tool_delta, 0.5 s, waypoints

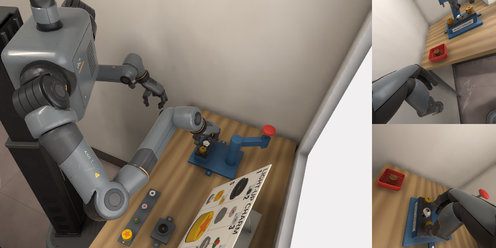R 124 831 732, 1 100 -1, 79 -1 61, 35, tips 17 21 123, 26 72 125, 6 73 124, -13 40 67. L -90 888 995, -10 99 -1, -99 -10 -7, 40, tips 17 -18 123, 26 -75 124, 6 -75 125, -13 -40 67. Base. Camera 932, 5 71 70, 100 -6 0

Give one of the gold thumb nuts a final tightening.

R490484518500501464501t499500500i500500500m500500500r500500500 L501500500501500499501t500500500i500499500r500500499 B500500499
